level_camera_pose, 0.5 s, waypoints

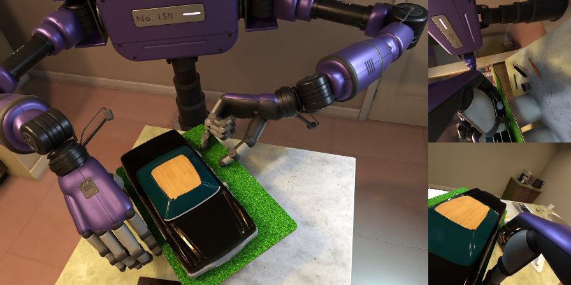R -289 829 452, 14 98 10, 53 1 -85, 168, tips 27 -18 216, 37 183 218, 7 183 219, -22 184 213, -49 181 180. L -71 805 670, -66 47 -58, 66 0 -75, 38, tips 26 -37 217, 27 -127 219, 11 -76 130, -17 -71 116, -38 -69 104. Camera 971, -7 75 66, 100 9 0
R428707363514598510553501415168t500500500i500500500m500500500r500500500l500500500 L482701418434547442566500425038t500500500i500500500m500500500r500500500l500500500

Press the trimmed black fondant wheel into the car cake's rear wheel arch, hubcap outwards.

Rt500500501 L482701414437547438571500429038i500501500r500500499
